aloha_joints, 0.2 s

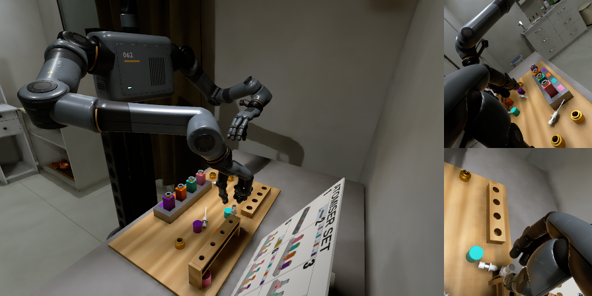R joints 56 44 -60 86 79 -54 -22, 632 -79 125, 0 -9 -100, 39 92 -8, 22, tips 16 28 124, 25 66 125, 6 66 125, -13 40 67. L joints 0 47 0 120 98 -77 -56, 448 193 181, 5 -34 -94, -12 93 -35, 96, tips 17 13 122, 29 -106 123, 6 -107 125, -18 -107 121. Torso joints 705. Camera 925 -482 493, -58 70 -40, 76 65 4
[0.003, 0.814, -0.004, 2.098, 1.717, -1.349, -0.980, 1.00, 0.017, 0.013, 0.122, 0.029, -0.106, 0.123, 0.006, -0.107, 0.125, -0.018, -0.107, 0.121, 0.969, 0.763, -1.053, 1.498, 1.386, -0.951, -0.382, 0.23, 0.016, 0.028, 0.124, 0.025, 0.066, 0.125, 0.006, 0.066, 0.125, -0.013, 0.040, 0.067, 0.705]

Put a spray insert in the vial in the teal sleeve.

[0.003, 0.813, -0.003, 2.100, 1.717, -1.349, -0.979, 1.00, 0.017, 0.013, 0.122, 0.029, -0.106, 0.123, 0.006, -0.107, 0.125, -0.018, -0.107, 0.121, 0.983, 0.741, -1.058, 1.466, 1.379, -0.949, -0.391, 0.23, 0.016, 0.027, 0.124, 0.025, 0.066, 0.125, 0.006, 0.066, 0.125, -0.013, 0.040, 0.067, 0.705]
